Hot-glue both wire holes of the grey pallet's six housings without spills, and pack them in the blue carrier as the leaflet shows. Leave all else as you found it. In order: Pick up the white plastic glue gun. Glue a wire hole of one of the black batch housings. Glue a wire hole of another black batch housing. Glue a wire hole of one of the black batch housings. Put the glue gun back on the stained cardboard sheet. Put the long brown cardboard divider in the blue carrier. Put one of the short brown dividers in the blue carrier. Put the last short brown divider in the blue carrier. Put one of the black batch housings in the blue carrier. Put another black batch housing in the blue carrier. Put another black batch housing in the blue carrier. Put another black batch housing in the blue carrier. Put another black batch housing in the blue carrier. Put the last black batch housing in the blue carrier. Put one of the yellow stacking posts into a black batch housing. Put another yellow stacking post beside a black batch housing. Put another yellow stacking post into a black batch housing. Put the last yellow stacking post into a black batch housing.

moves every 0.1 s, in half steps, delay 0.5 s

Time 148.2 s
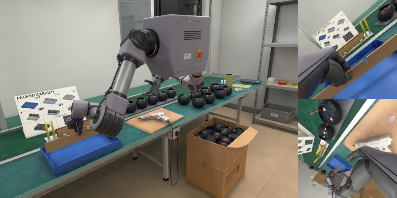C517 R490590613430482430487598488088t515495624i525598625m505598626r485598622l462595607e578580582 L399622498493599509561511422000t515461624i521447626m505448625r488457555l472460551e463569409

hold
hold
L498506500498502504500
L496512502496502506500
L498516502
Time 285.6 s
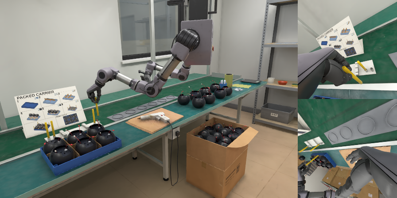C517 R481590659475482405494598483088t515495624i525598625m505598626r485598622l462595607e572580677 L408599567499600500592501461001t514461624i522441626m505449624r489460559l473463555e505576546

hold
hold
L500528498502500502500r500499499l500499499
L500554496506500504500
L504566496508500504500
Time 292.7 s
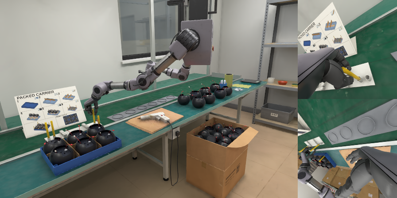C517 R481590659474482405494598483088t515495624i525598625m505598626r485598622l462595607e572580677 L395627584500600500588500453016t515469624i522438626m505438626r489460566l473462559e493563554

Lt502490497i500505498m500501498r500500497l500500498
L500492500t501490497
L500456500r500500497l500500497
L504420494500498500500i499506498r500500497
L518414475500492500500i499507498m500502499r500500497l500500498
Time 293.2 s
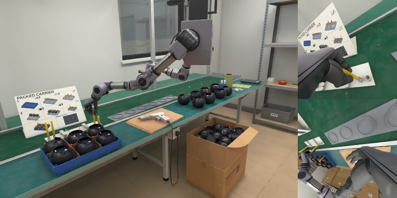C517 R481590659474482405494598483088t515495624i525598625m505598626r485598622l462595607e572580677 L395626584500600500589500453006t514467625i521445626m505448625r489460566l473462559e493563554

L535426452500486498500t502491498r500500497l500500498
L548442435500480498500t502490497i499508497m500503499r500499497l500500498
L553446427500476498500i499509497l500499498
L553450425498476498500r500499498l500499498
L553450423498476498500r500499498l500499498
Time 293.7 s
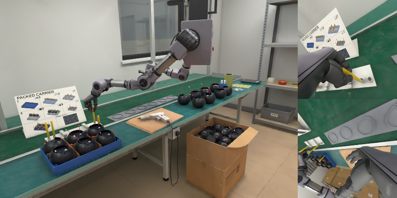C517 R481590659474482405494598483088t515495624i525598625m505598626r485598622l462595607e572580677 L395618583499600500589501454004t514465624i521444626m505447624r489460562l473462556e495565554

L553454423500474498500
L555460421500474498500
L555470421500476498500r500499499l500499499
L557474419498474498500
L557484419498474498500
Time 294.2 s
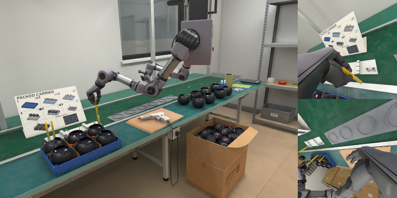C517 R481590659475482405494598483088t515495624i525598625m505598626r485598622l462595607e572580677 L408600566499600500596501471003t515464624i521444626m505448624r488459558l473462553e506577546

L557492417500474498500
L559500416500472498500
L561508414498472498500
L559514416498474498500
L559516414500472500500t502491498i499508497m500501500l500499500
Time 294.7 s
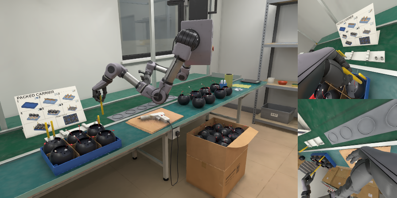C517 R481590659475482405494598483088t515495624i525598625m505598626r485598622l462595607e572580677 L423590545499600500600501495003t515464624i521445626m505448624r488457556l472460551e515584533

L559516414500472500500t501493498i499507497
L557516421500474498500
L533510454500486498500
L509502485500496500500
L500500502
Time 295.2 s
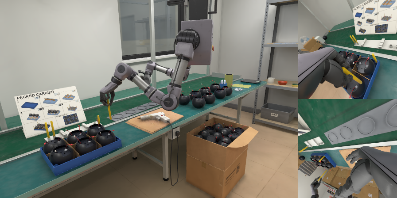C517 R481590659475482405494598483088t515495624i525598625m505598626r485598622l462595607e572580677 L439591522500600500598500520003t515464624i521445626m505448624r488457556l472460551e529587507

hold
hold
L500536498
L500574498500500502500
L504588500
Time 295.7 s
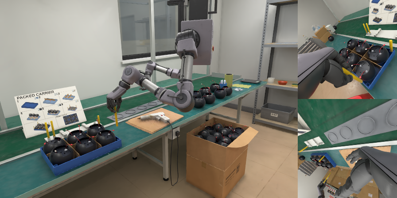C517 R481590659475482405494598483088t515495624i525598625m505598626r485598622l462595607e572580677 L450594506500600500593500537004t514465624i521445626m505448625r488457556l472459551e541576479

L504582500500500504500t502491497i499508497
L502550500t502489497m500502499
hold
Lt502491497m500501499
Lt502493498i499507498
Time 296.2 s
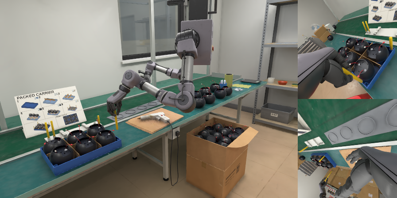C517 R481590659474482405494598483088t515495624i525598625m505598626r485598622l462595607e572580677 L450599506500600500593500537004t514465624i521445626m505448625r488457556l472459551e545580483

L500500500
L498504498
L494508498498500502500r500500501
L496508498
L500506500m500500501
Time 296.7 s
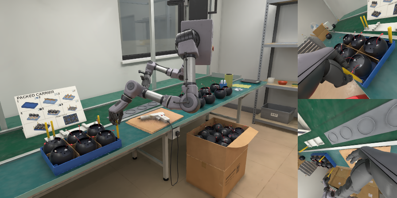C517 R481590659474482405494598483088t515495624i525598625m505598626r485598622l462595607e572580677 L451613507498600500593502537003t515464624i521444626m505448625r488457556l472459551e550583488

L500510500
L500516500
L500512500
L500504500
hold
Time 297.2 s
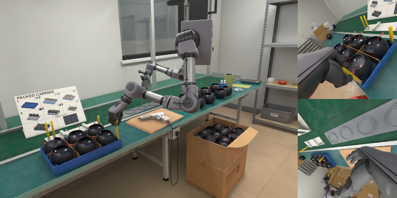C517 R481590659474482405494598483088t515495624i525598625m505598626r485598622l462595607e572580677 L450614506497600499593503537004t515465624i521444626m505447624r488457556l472459551e551583489

hold
L500528500
L500554500
L502550500i499508497m500501499
L502530500t501493498
